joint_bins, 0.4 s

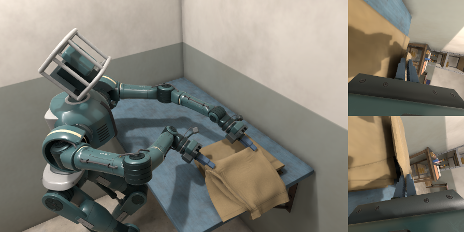R joints 99 25 -109 107 -147 95 38, 573 -135 100, 82 -36 -45, 28 -43 86, 5. L joints 85 8 -86 48 76 -29 -93, 751 -23 99, 71 -50 -50, 28 -44 85, 6. Torso joints 264. Base. Camera 537 -993 917, -10 83 -56, 100 8 -5

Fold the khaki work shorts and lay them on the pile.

128 128 128 128 128 128 128 0 128 128 128 128 128 128 128 0 128 123 135 128
